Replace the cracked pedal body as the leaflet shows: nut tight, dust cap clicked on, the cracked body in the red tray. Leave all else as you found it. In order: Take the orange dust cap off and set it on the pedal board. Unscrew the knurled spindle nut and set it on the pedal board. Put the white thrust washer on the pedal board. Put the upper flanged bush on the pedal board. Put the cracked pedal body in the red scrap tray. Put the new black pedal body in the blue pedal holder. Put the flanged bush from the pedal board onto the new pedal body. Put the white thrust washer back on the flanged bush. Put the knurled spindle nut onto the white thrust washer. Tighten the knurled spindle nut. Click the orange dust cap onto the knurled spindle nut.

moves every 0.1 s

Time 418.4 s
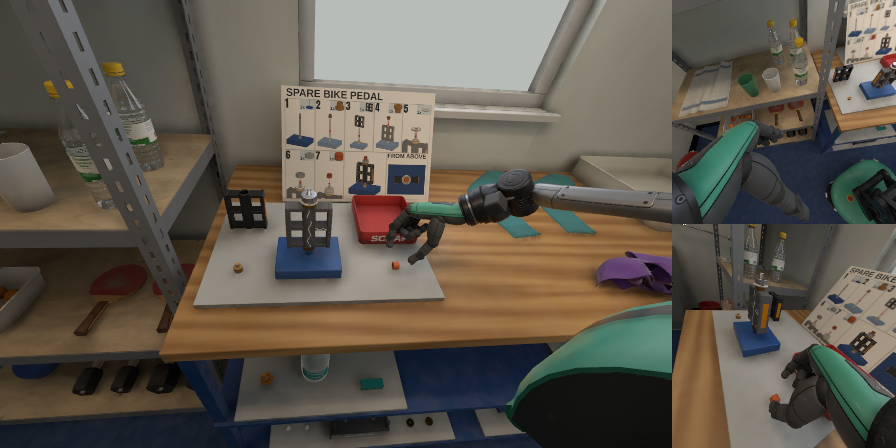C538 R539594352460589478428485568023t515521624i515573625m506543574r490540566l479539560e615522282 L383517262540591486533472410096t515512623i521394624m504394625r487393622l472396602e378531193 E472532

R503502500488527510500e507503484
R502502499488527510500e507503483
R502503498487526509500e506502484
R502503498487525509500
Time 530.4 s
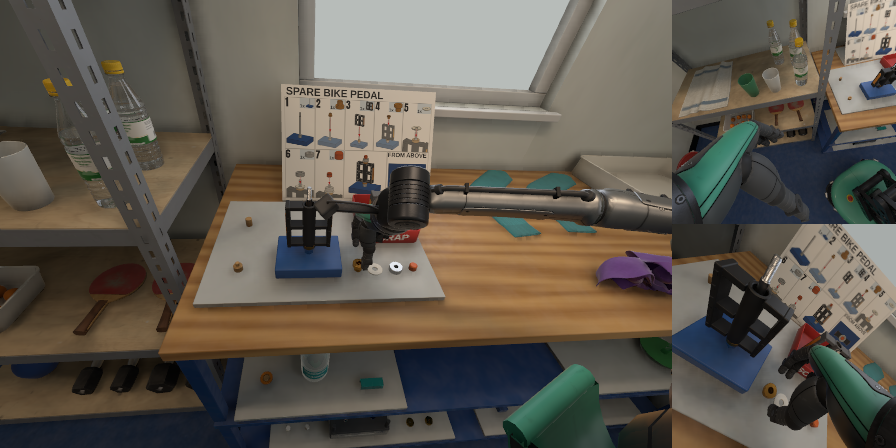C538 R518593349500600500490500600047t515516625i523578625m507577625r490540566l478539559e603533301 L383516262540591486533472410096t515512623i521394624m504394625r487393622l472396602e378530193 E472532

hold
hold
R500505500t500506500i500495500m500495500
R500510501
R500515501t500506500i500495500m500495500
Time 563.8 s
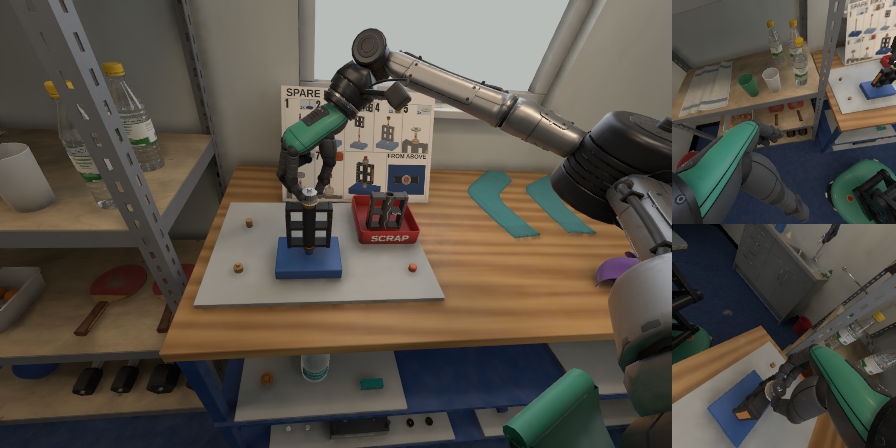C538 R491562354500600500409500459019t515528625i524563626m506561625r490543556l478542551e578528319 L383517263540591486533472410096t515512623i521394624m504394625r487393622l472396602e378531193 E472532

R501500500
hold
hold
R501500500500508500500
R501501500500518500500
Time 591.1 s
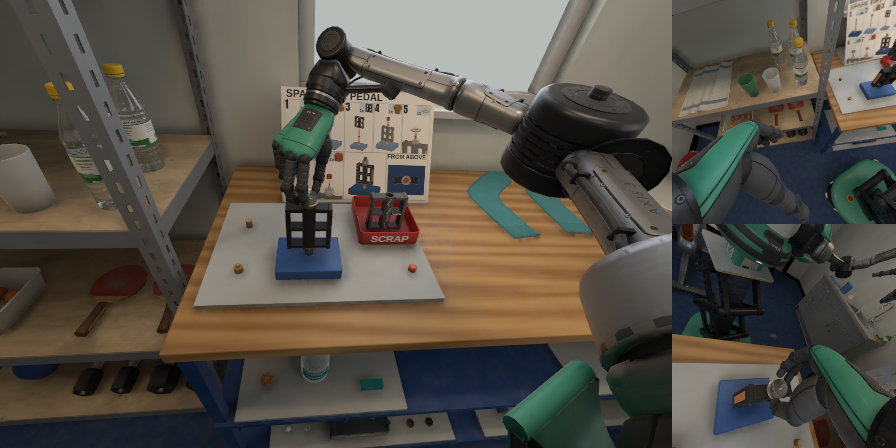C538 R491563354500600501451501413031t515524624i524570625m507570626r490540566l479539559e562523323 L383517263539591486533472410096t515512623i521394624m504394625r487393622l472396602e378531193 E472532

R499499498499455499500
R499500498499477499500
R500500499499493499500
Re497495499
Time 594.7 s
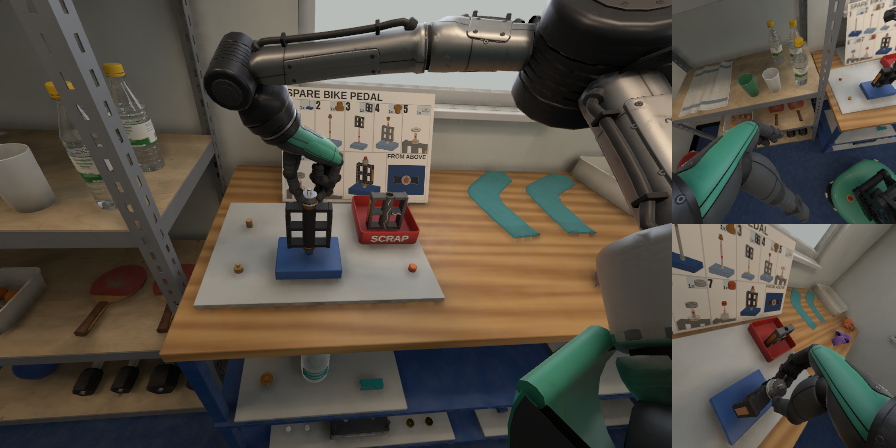C538 R492563353499600500589500546019t514528624i524564625m506561625r490543556l478542551e552502318 L383517263539591486533472410096t515512623i521394624m504394625r487393622l472396602e378531193 E472532

R499500499499554498500m500497499e458493495
R499500499500549499500e466499497
R500500500500531499500
R500500500
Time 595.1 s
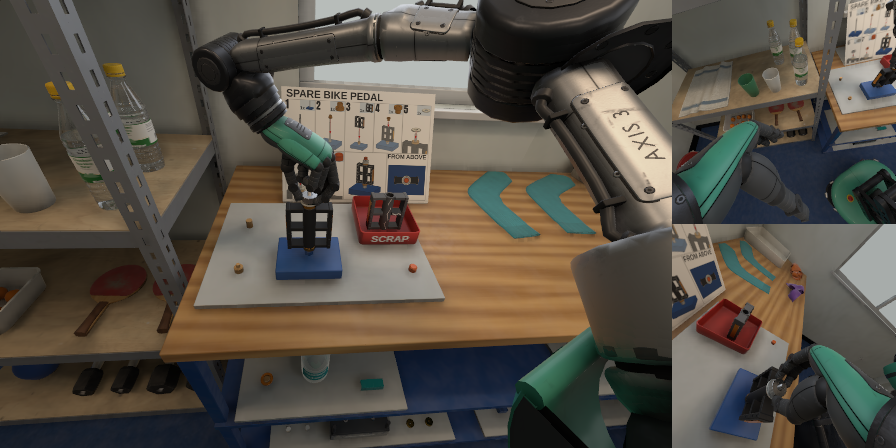C538 R492563353501600500600499491019t514528624i524564625m506561625r490543556l478542551e539501316 L383517263540591486533472410096t515512623i521394624m504394625r487393622l472396602e378531193 E472532

hold
hold
R501500500500498500500t502508498i499495498m500498499
R501500500500495500500t501502500i500499500m500499500
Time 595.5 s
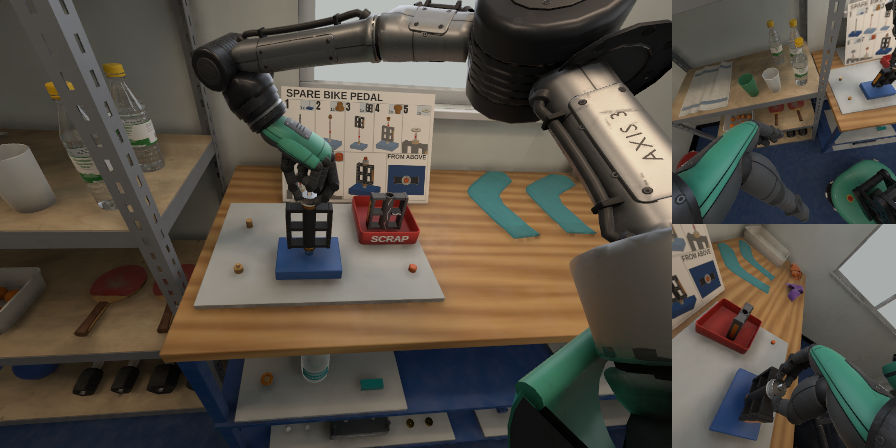C538 R492563353501600500600499493020t514528624i524564625m506561625r490543556l478542551e539501317 L383517263540591486533472410096t515512623i521394624m504394625r487393622l472396602e378531193 E472532

R501500500500486501500t500499500i500501500m500501500
R501500500500474501500t500499500i500502500m500502500
R502500501500460500500t499498500i500502500m500503500e522489496
R502499502500450500500t500498500i500502500m500503500
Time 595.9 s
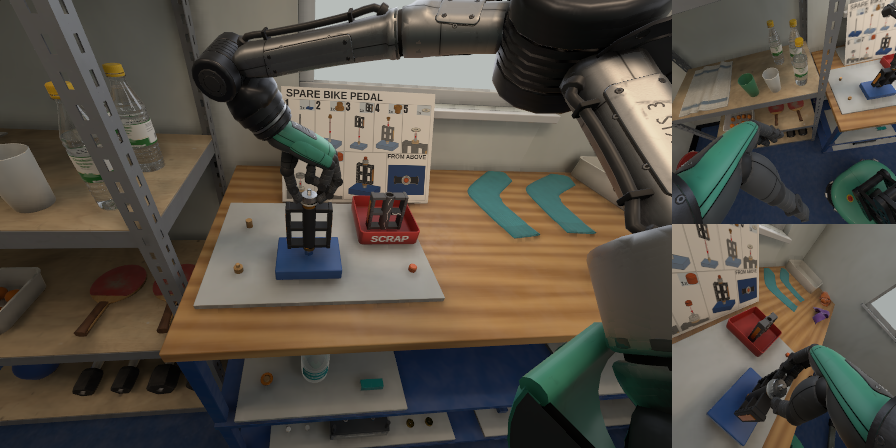C538 R492563353500600500593500535025t514525624i524567625m506564625r490543556l478542551e544499316 L383517263540591486533472410096t515512623i521394624m504394625r487393622l472396602e378531193 E472532

R502500501500445500500t500496500i500503500m500504500e538491495
R501499501500443501500
R501499501500443501500t500499500m500504500r500499502l500499501e550501493
R501500500500443501500t500501500r500498506l501498505
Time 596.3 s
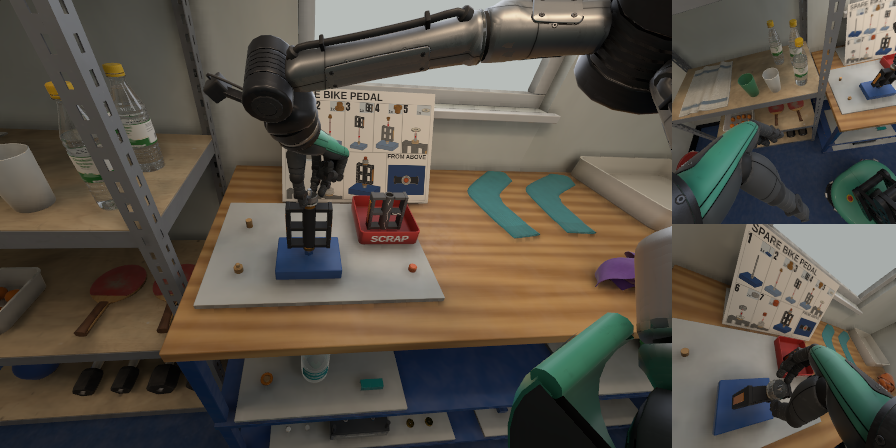C538 R492563354500600500548500588031t514523624i524570625m506568625r490543556l478541551e562497314 L383517263540591486533472410096t515512623i521394624m504394625r487393622l472396602e378531193 E472532

R500500500500443501500r500498504l500499504e555526496
R500499501500444501500r500497504l500499503
R501500502500444501500t501500500r500498504l500500502
R501500501499444501500e539526489
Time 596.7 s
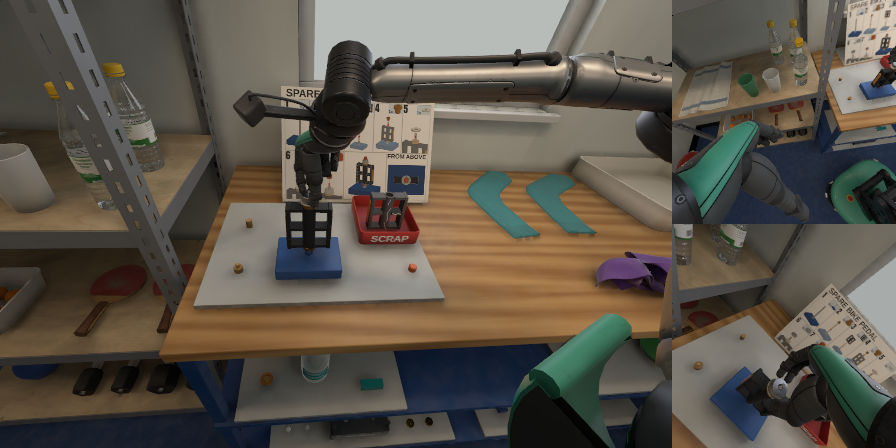C538 R492563354501600500460500592031t515524624i524570625m506569625r490539563l478540556e583508311 L383517263540591486533472410096t515512623i521394624m504394625r487393622l472396602e378531193 E472532

R500499501499446501500l500500502
R500498502500449502500r500500502
R500500502500451502500l500500502
R500500502499451502500r500501501e498519507
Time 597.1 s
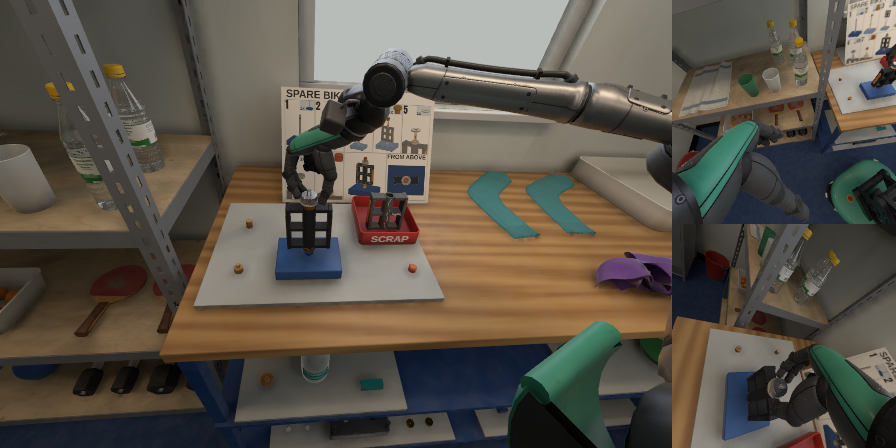C538 R492563354502600501409501542031t515524624i524570625m506569625r490539565l478540558e591516309 L383517263540591486533472410096t515512623i521394624m504394625r487393622l472396602e378531193 E472532

R499499501498450501500r500501501l501500501
R499500500498447501500l501499501
R498499500499444501500
R498499500499443501500
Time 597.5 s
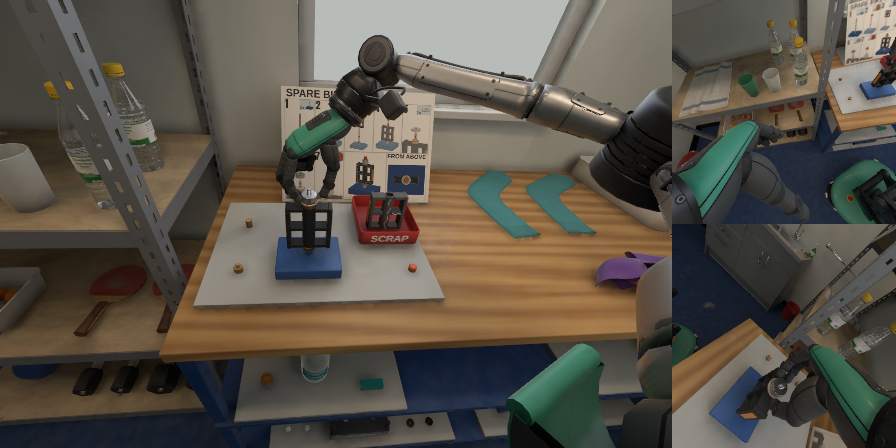C538 R492563354501600502405502467031t515524624i524570625m506569625r490540566l479539560e583521315 L383517263539591486533472410096t515512623i521394624m504394625r487393622l472396602e378531193 E472532

R498499499498443501500
R498500498498443500500
R498500498499443500500e442499515
R498500498499443500500e442495509
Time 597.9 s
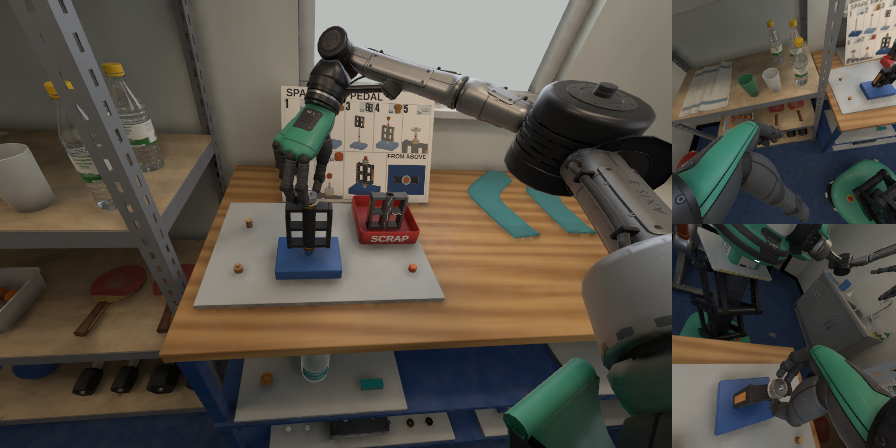C538 R491563354500600501458501409031t515524624i524570625m506569625r490540566l479539560e563522323 L383517263539591486533472410096t515512623i521394624m504394625r487393622l472396602e378531193 E472532

R498499498499453500500
R499499498499474499500
hold
hold
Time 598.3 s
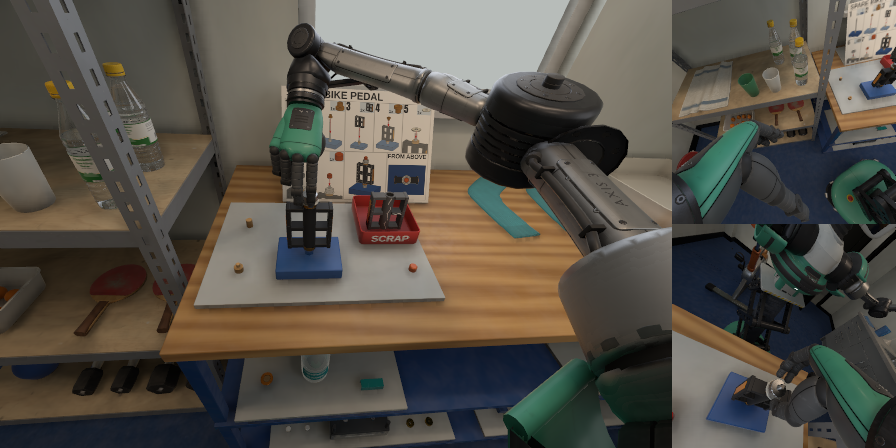C538 R491563354500600500490500400031t515524624i524570625m506569625r490540566l479539560e551521324 L383517263540591486533472410096t515512623i521394624m504394625r487393622l472396602e378531193 E472532

hold
R500500500500501499500t500505500i500495500m500496500
R500500500500503499500
R500500500500504500500t500505500i500495500m500496500
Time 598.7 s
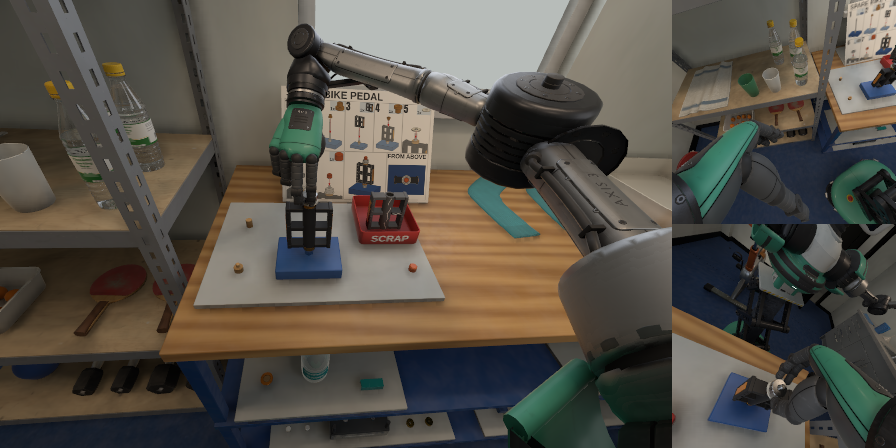C538 R491563354501600500487500401024t515527625i524566625m506566625r490540566l479539560e551521324 L383517263540591486533472410096t515512623i521394624m504394625r487393622l472396602e378531193 E472532

R501500499500505500500t500499500i500495500m500496500
R501500499500508500500i499499500m500496500e508496499
R501500500500513500500m500496500
R501499501500524500500m500495500
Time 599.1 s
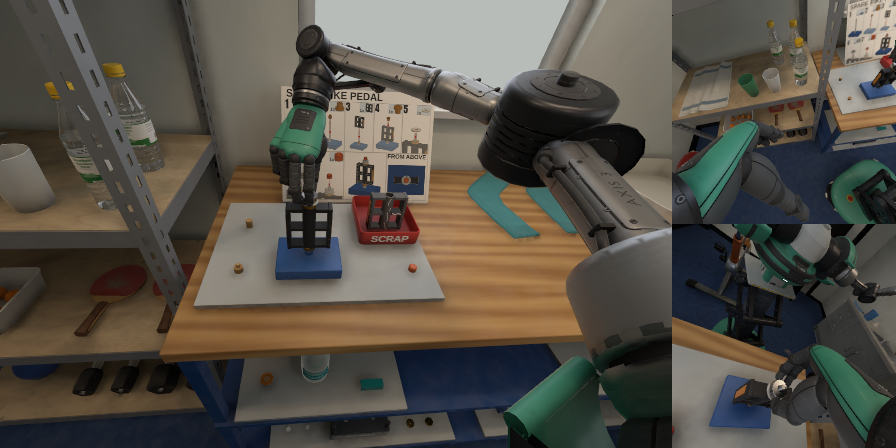C538 R491563354501600500473501404023t515525625i524565626m506562626r490540566l479539560e554521324 L383517263540591486533472410096t515512623i521394624m504394625r487393622l472396602e378531193 E472532

R501500501500536500500t500505499i500496499m500499499
R502500502500546500500t501510498i500494499m500498498r500500497l500501498e545499492
R503500502500551500500t501510498m500497498l501500497
R503499501500552500500i499494498m500496498r500500497l501500497
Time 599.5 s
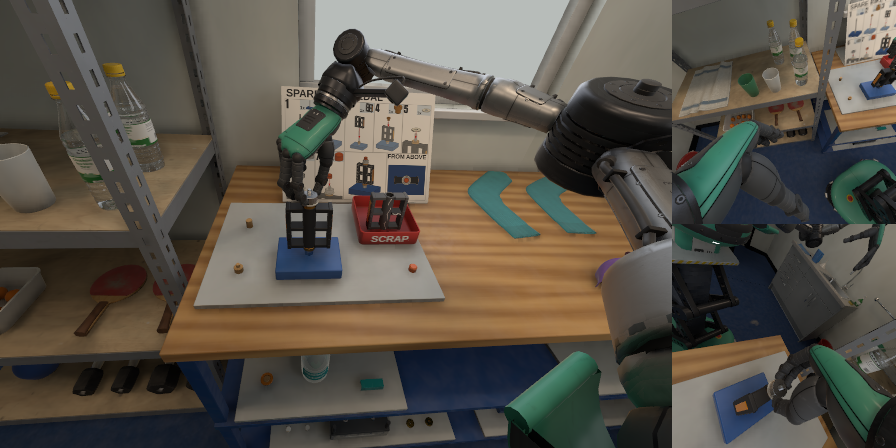C538 R492564354502600500420501440020t514528624i524564626m506563625r490540564l479539557e570521321 L383517263540591486533472410096t515512623i521394624m504394625r487393622l472396602e378531193 E472532

R503500500500553500500m500495498r500500497l501500498e547500482
R503500500501553500500t503507498r500500497l500500498
R503499500501553501500t504507499r500500497l500500498e535494479
R503500500501552501500
